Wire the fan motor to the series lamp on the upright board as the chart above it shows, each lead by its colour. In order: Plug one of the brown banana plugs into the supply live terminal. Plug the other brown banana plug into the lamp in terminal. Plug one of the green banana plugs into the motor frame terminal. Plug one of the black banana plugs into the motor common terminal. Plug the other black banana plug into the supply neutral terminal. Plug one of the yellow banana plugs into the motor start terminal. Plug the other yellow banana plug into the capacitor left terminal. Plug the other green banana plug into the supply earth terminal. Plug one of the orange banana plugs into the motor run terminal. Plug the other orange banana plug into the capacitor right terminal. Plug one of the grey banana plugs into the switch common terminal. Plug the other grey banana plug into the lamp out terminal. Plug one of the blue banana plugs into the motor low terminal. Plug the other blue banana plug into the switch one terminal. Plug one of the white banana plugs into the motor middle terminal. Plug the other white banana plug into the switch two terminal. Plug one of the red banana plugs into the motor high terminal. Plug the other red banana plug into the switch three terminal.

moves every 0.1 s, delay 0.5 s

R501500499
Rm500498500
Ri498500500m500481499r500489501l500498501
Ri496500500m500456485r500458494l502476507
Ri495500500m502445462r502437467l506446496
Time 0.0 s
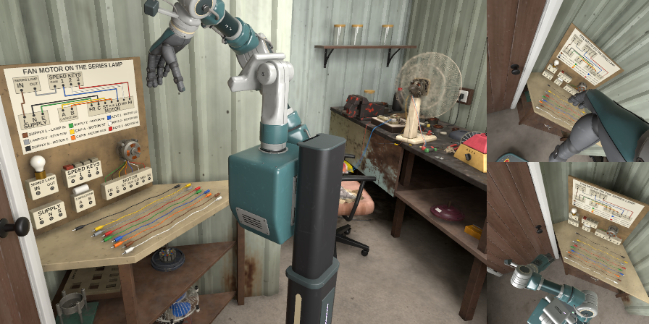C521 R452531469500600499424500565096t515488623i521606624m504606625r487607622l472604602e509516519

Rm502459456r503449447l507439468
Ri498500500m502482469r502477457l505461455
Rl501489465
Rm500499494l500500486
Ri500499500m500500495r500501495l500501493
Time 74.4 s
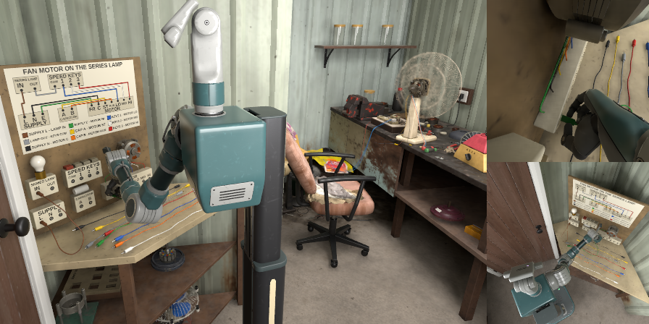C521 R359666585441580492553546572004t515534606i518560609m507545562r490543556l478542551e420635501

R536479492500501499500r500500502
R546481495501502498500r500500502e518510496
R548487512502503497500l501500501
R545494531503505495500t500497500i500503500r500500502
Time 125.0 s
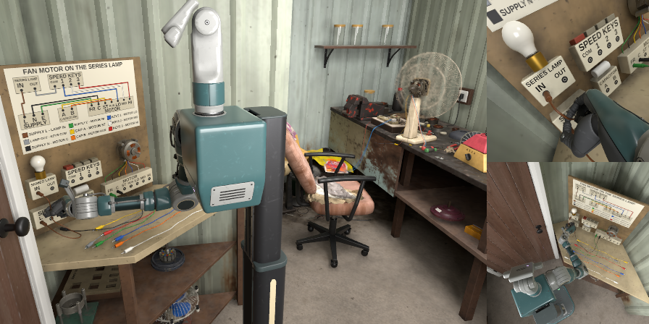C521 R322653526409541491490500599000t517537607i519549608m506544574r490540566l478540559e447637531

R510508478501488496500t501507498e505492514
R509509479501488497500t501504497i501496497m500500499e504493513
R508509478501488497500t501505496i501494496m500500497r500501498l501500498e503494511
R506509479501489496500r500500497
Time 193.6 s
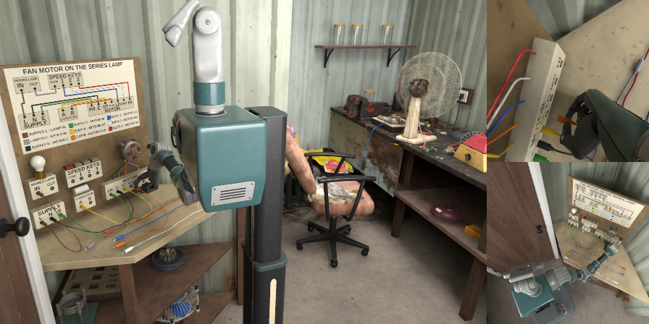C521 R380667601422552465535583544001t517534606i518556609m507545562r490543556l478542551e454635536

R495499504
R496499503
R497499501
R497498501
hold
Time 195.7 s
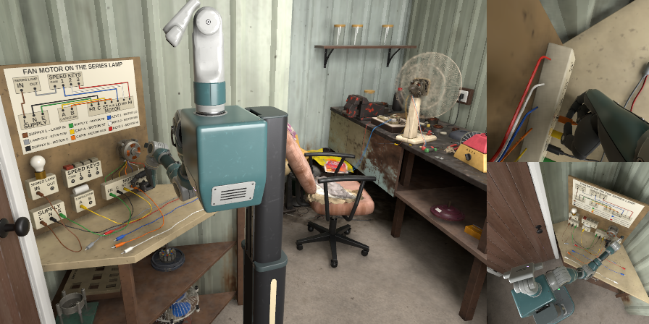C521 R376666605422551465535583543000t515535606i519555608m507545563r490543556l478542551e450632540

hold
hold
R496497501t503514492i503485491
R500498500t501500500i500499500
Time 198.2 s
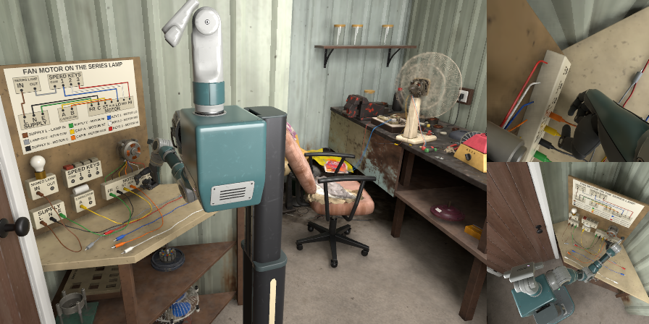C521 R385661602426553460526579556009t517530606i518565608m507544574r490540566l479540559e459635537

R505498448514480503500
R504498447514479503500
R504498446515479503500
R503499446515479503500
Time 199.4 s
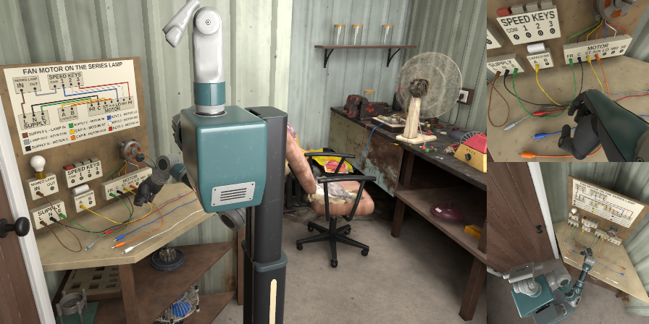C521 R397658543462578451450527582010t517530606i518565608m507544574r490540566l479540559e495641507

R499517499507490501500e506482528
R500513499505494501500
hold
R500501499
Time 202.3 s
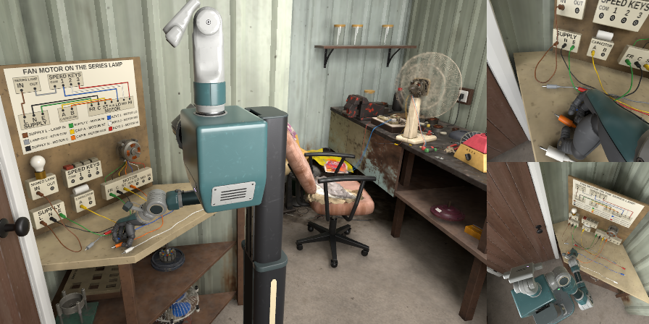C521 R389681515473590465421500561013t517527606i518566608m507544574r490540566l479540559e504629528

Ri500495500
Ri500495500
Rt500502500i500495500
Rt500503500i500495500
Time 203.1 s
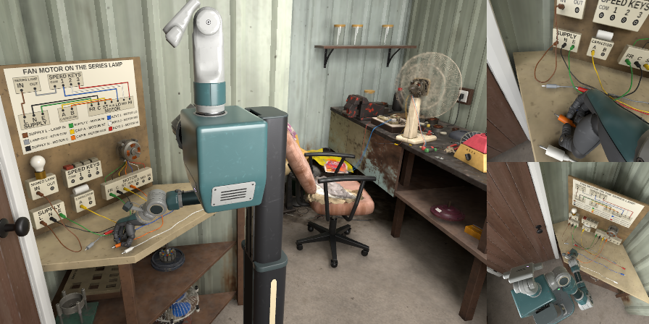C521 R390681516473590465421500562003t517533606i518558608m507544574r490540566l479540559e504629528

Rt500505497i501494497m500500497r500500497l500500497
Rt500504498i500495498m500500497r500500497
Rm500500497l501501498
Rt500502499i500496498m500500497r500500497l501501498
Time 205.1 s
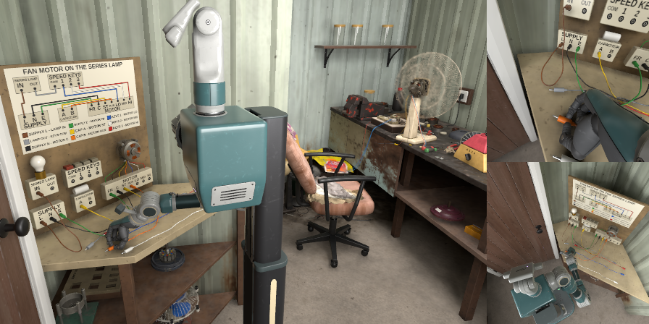C521 R385681511473590465421500562002t518534606i519557608m507545565r490542558l479542552e500633525

Rt500497500m500499505r500499505
Rm500500506r500500504l501498503
Rm500500506r500501503l500498503
R500498500r500500502l500499502
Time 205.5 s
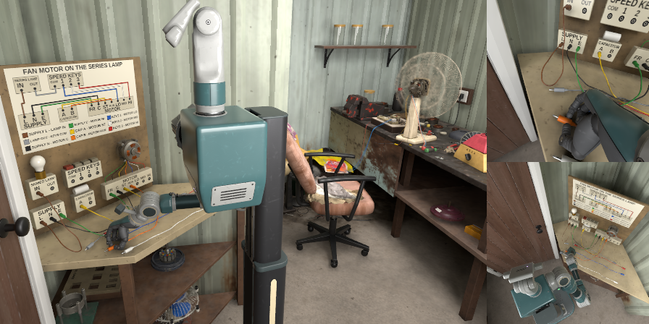C521 R385682511473590465421501562005t518532606i519559608m507545565r490542558l479542552e500633525

R502494501r500500502l500500502
R503491502
R503491503r500499501l500500502
R502493502r500499501
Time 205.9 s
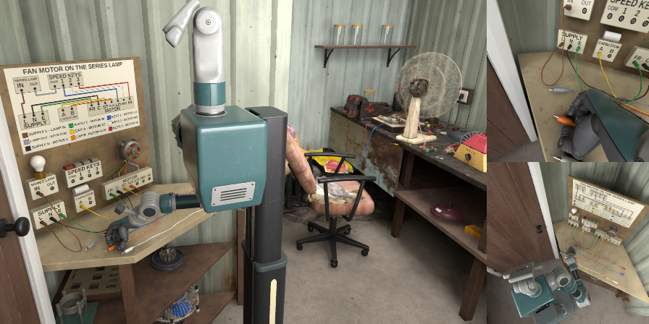C521 R385682511473590465421501562011t518528607i518565608m507544571r490542562l479540555e500633525

R501496501l500500502
Rr500499501l501500501
hold
Rr500499501
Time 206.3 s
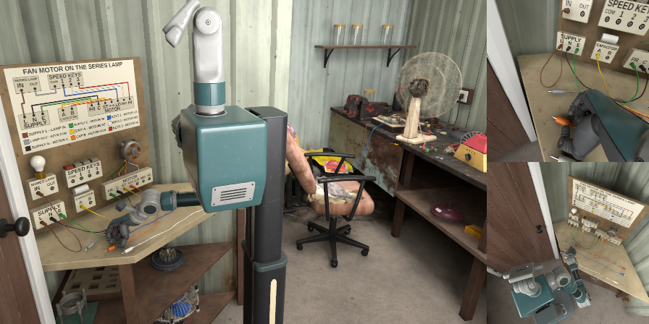C521 R385679512473590465421501562011t518528607i518566608m507544574r490542564l478539557e501632526

Rr500500501
R500502498
R498507495500501500500
R496511493500502500500
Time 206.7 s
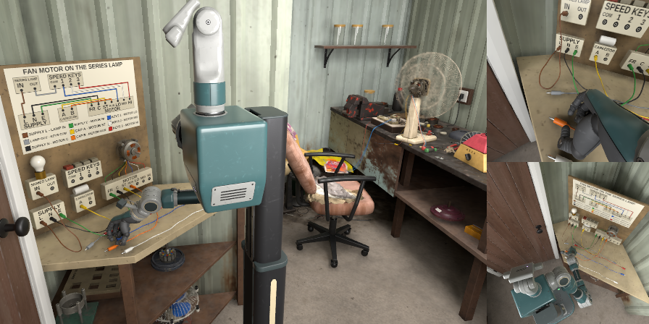C521 R386677513473590465421501562011t518528607i518566608m507544574r490540565l479539559e501631527

R497511494e497504496
R499508497500501501500e498500503
Re499498504
R501501499
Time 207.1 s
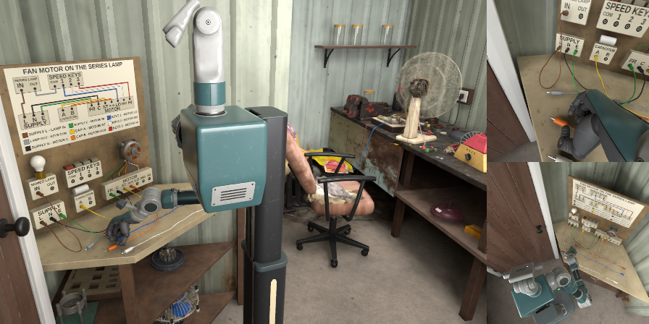C521 R386678513473590465421501562011t518528607i518566608m507544574r490540566l479539559e501631527

hold
Rt499504500i500496500
R500501499t499505500i500495500
Ri500495500
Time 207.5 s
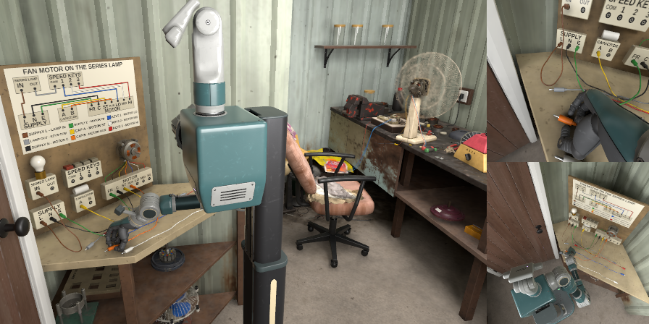C521 R385682511472590466423500563011t518528606i518565608m507544574r490540566l479539559e500633525

Rt500503500i501495500
Ri501495500
Ri501495500
Rt500498500i500499500
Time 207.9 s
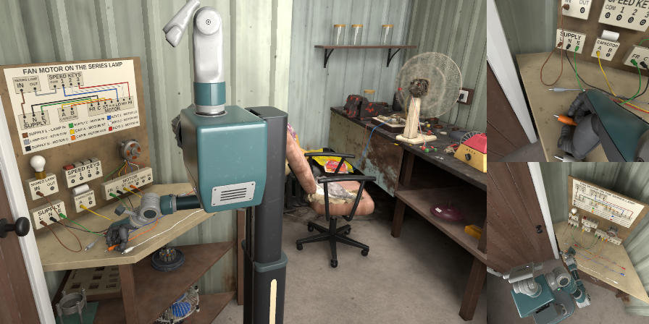C521 R385682511472590466423500563009t518530606i518564608m507544574r490540566l479539559e500633525

Rt500502498i500497498m500500499r500500498l500500499
Rt500506497i501494496m500500497r500500497l500500497
Rt500509496i501493496
Rt500506497i501493497m500500497r500500497l501500497
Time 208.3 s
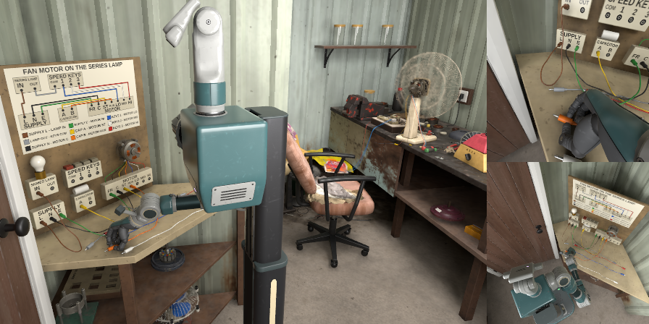C521 R385682511472590466423500563002t518533606i519558608m507544574r490540566l479539559e500633525

Rt500503499i500496499m500500497r500500497
Rm500500497l501501498
Rm500500497r500500497l500501498
Rt501505498i501495498m500500497l500500498
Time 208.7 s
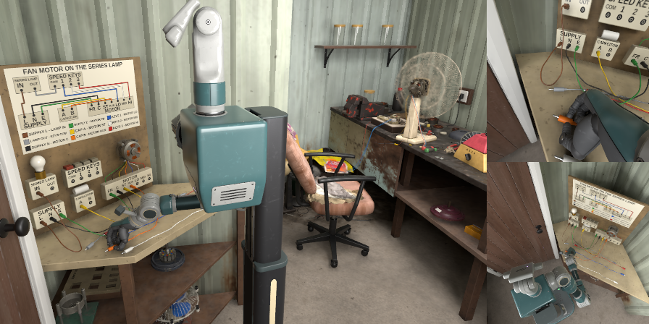C521 R385682511472590466423500563001t518534605i519556607m507544572r490540564l479539557e500633525

Rt500506497i501494497m500500497r500501497l500500498
R500497499t501507496i502493496m500500497l500501498
R500484499500501499500t501508496i502492496r500501498
R500470499497504499500t501506498i501493497m500501498l500501499
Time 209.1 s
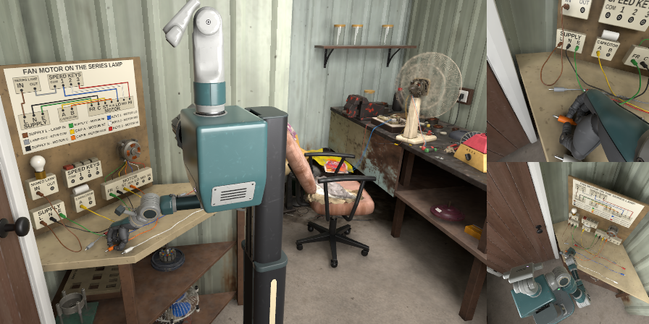C521 R385682511472590466423500563001t518534606i519557608m507544568r490540561l479540555e500633525

R500460499492511499500t501503499i500496498r499501499l500501499e498502499
R500459501487516498500e494502504
R497470507484519498500r499501499e490502506
R494483515484520497500t500505497i500495497r500501499e488506500
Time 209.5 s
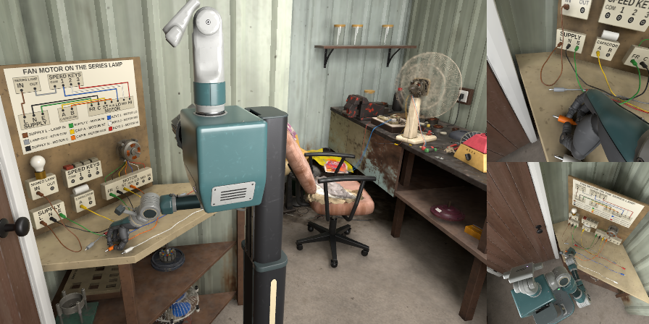C521 R385681511472590466423500564000t518535605i519556607m507544564r490541558l479541552e500633525

R492491521484520497500i501495497e486509493
R491495525484520497500t500503498i501496498e485510492
R490498528484521497500e482510493
R489500529484521497500e480510495
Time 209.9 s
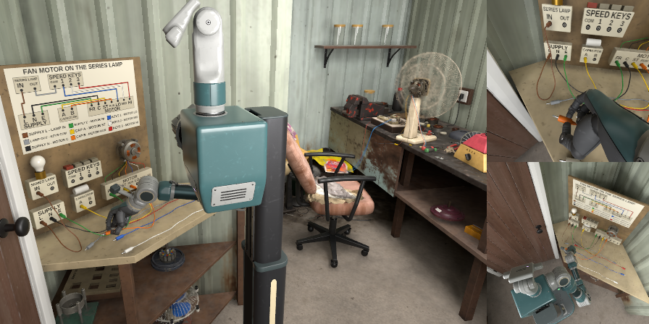C521 R384665511467585459435512575001t518534606i519556608m507545563r490542557l478542551e499633526

R488501530484520498500m500500501
R488502531484520498500
R488502531484521497500
R487503531484521497500
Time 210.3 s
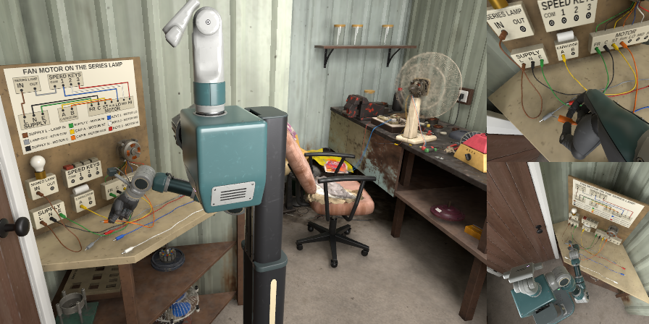C521 R380661521457575451462534586001t518535606i519557608m507545563r490542556l478542551e493637524

R485504530485520497500
R483505529485520497500
R480506527484521497500e465501503
R478508525485520497500e464499504
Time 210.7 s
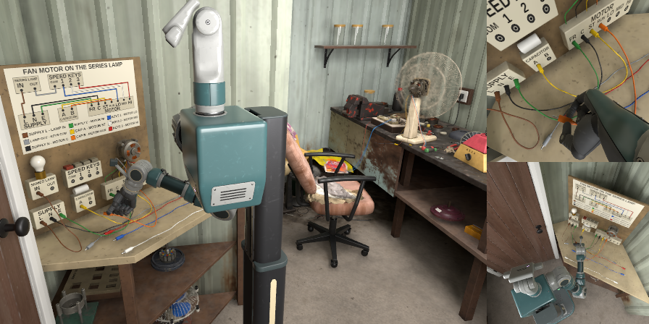C521 R374661535444565448490557582001t518535606i519557608m507545564r490542556l478542551e484641521

R474509524487518498500t501504499m500500499e461498505
R472509521489515498500t500503499
R475505518493510499500t501504499
R482501513497505500500t501505497i501495497
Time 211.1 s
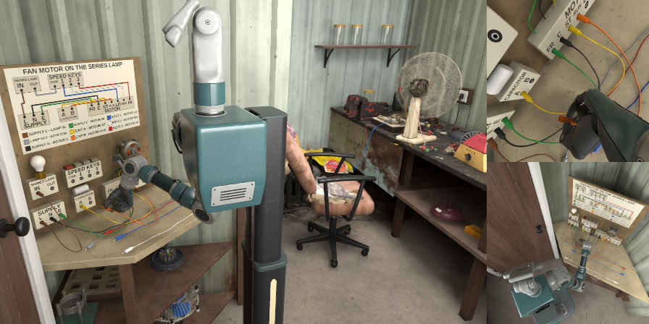C521 R365663549430554454519577561001t518535606i519557608m507545564r490542556l478542551e467643521

R493500506r500501500
Rt500503498i500496498
R502499499t500503499
hold
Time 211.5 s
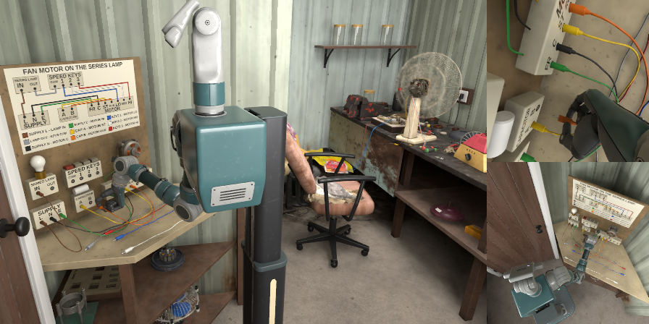C521 R354666558422550461532584543001t518534606i519557608m507545563r490542556l478542551e455642522

Rm500500501
hold
R502499499
hold
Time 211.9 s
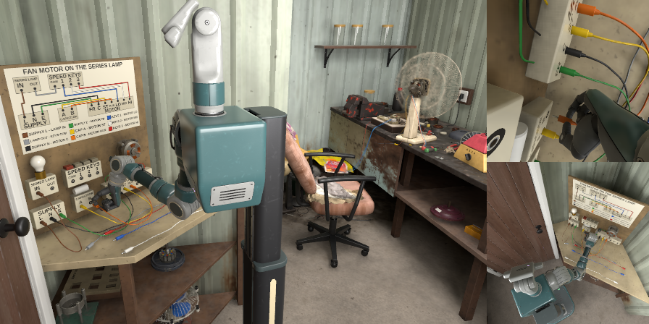C521 R351667561421549463533585541001t518535606i519556608m507545563r490543556l478542551e449641523

hold
hold
R499499502501499500500
R496498504501499501500
R495498504
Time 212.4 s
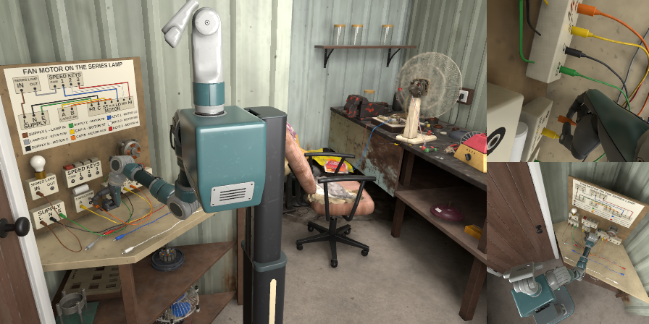C521 R351667561421549463533585541001t518534606i519556608m507545564r490543556l478542551e449641523

R496498503
R498499502
R499499501
hold
R500499500
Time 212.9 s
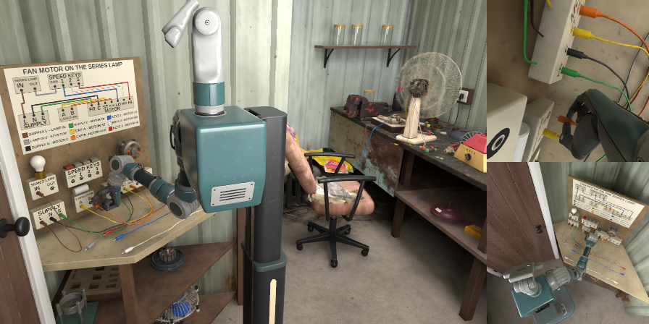C521 R350666562421549462532585542001t518534606i519556608m507545564r490543556l478542551e448640524

hold
hold
R499499500t501506497i501494497r500499501l500500501
R498499501t502511494i502489494m500500501l501499501
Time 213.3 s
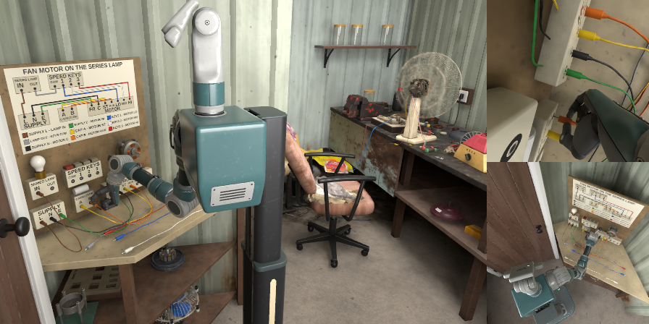C521 R349666563421549462532585542001t518534606i519556608m507545564r490543556l478542551e447640525

R497499502t503518489i504483488
R496498503t504523485i505479484
R494497504t505525483i506477482m500500499r500501499l500501499
R493497504
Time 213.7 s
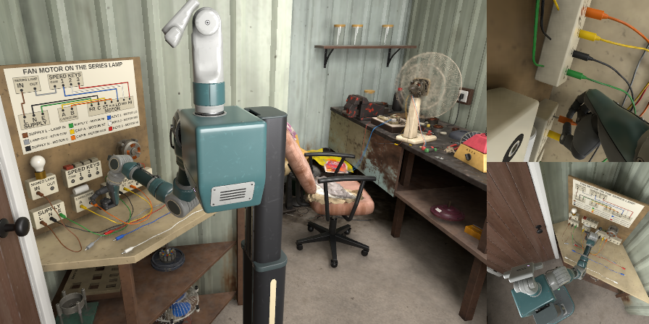C521 R349666563421549462532585542001t518534606i519556608m507545564r490543556l478542551e447640525

R494497504t504525483i506476481
R493496505501500501500m500500499
R491496505
R490496505
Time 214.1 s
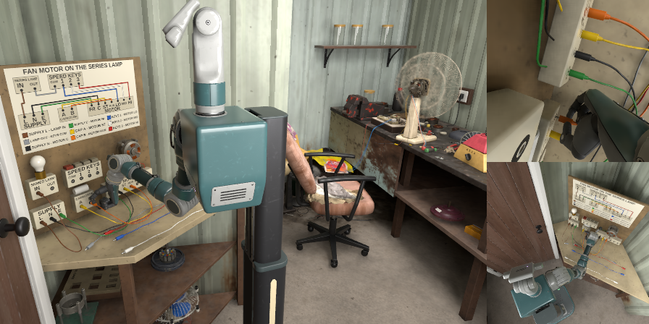C521 R347666564421549462532585542000t517535606i519556608m507545565r490542557l479541552e446639525

hold
hold
hold
R498497501t505519488i505480486
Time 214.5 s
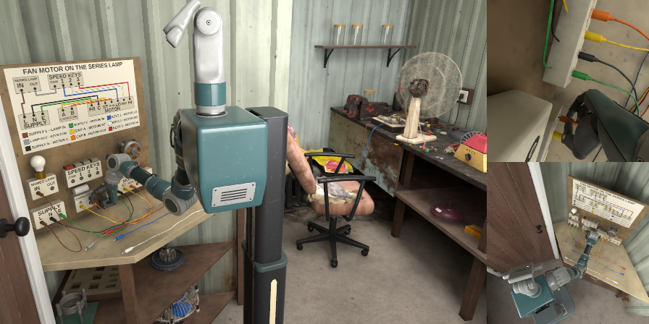C521 R346666564421549462532585542000t515537605i518557608m507545563r490543556l478542551e444638526

R501498499t502507497i502492496
R502498499t500499500i500501500
Rt500499500
Rt499498500i499502500
Rt500497500i500502500
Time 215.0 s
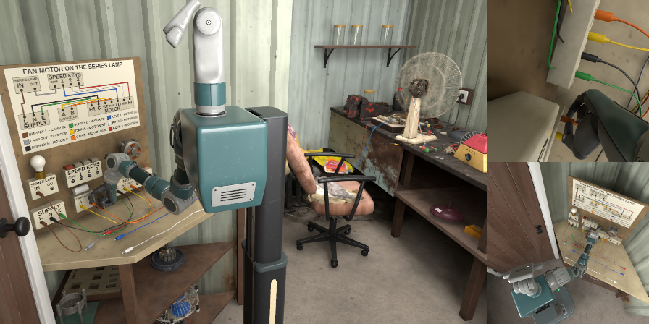C521 R345666565421549462533585542000t515537605i518557609m507545563r490543556l478542551e443638527

Rt500494500i499506499m500500502r500499501l500499501
Rt501495501i499507499m500499506r500500503l500500503
Rt502497501i499504499r500498506l500499504
R502499498i500501500m499500506r500499503l501497504
Rt502500500i500499500m499500506r500497504l501498505
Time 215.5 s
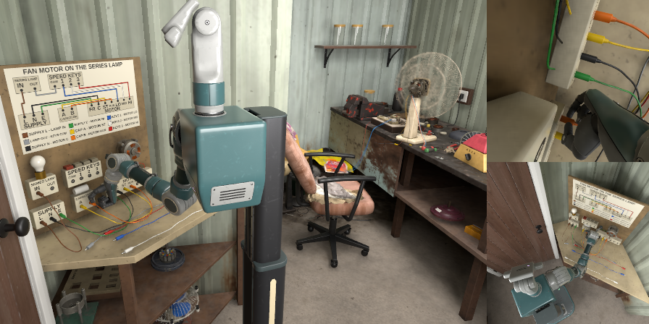C521 R346666565421549463532585542002t515535605i518559609m507545563r490543556l478542551e444639526

Rr500498503
Rr500499503
Rr500500502l500500502
R508495499501501500500m500500501
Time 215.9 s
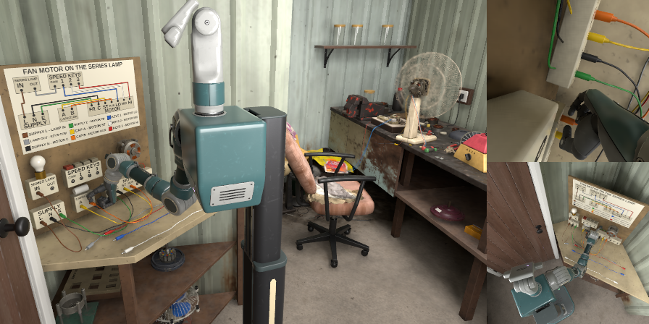C521 R345665565421549462532585543010t515529606i517566608m507544568r490542559l478541554e444639526

R519489499503503499500r500501501
R534485496507507497500r500501501
R546483492513513495500
R553485497514517493500e539509487
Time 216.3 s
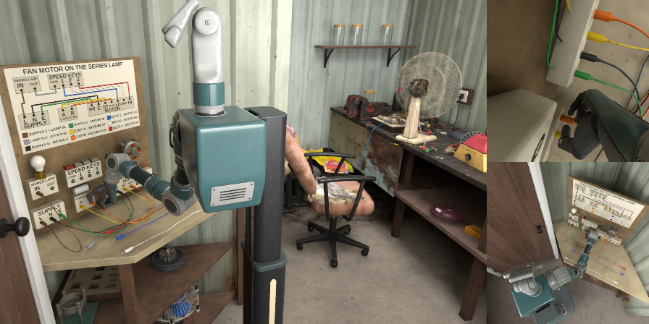C521 R346665565421549462532585543010t517529606i517565608m506543573r490539564l479539558e444639526

R555489511512517492500e534503496
R554494524509515490500t499494501i499505500e528499503
R552497529507514489500t499490501i499509499e523497506
R551498531506514489500e520496508
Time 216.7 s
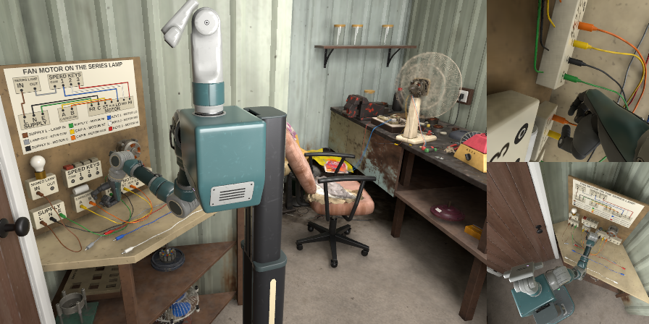C521 R353662564420552469536582545010t517529606i517565608m506543574r490540565l479539560e450641524

R550498532505514489500t500496500e519495510
R549499533505513489500i500501500e517494511
R549499533505513488500e516493512
R549500533505514487500e514492513
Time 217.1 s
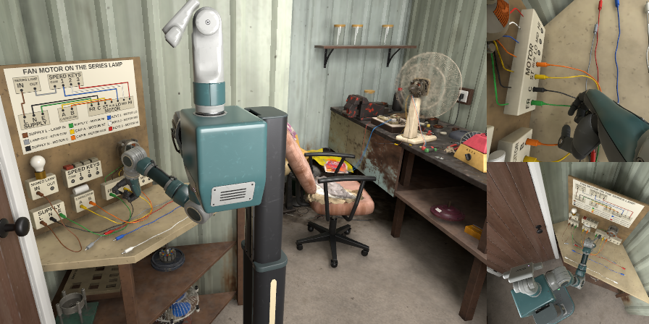C521 R376658570424565499556567548012t517528606i517566608m506543574r490540566l479539560e466643521

R547501533505514487500e512491514
R545503532505515485500e508490516
R542506529505516482500e502490518
R531510522504516480500e493491519
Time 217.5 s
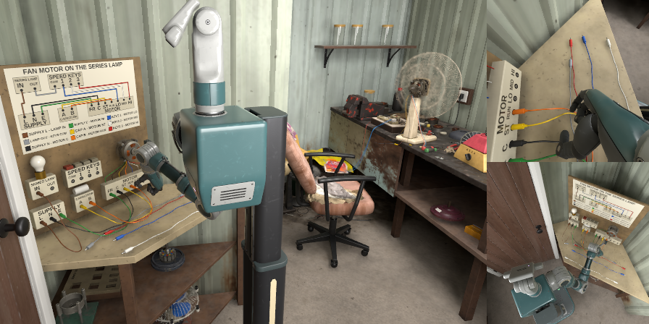C521 R398657585437575519575553540024t517520607i516574607m506543574r490540566l479539560e474641525

R515513510502514480500
R504515502500510483500
R500517499500507488500
R499513498500504493500e484502499
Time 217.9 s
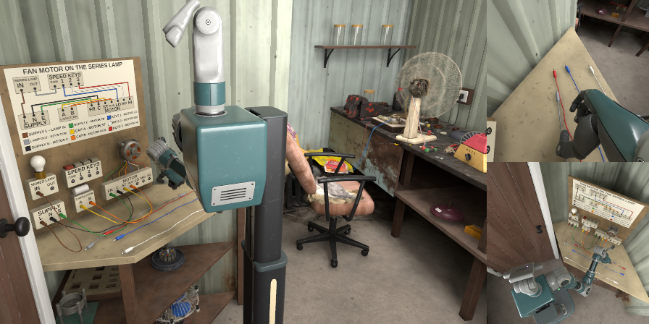C521 R420659600459584536591534525024t517520607i517574607m506543574r490540566l479539560e480637530

R499506498500502497500
hold
hold
hold
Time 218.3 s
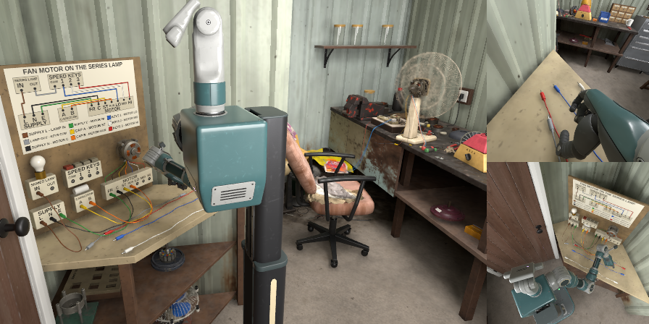C521 R430664607491590544600507507024t517520607i517574607m506543574r490540566l479539560e475635537

hold
hold
R500500500
hold
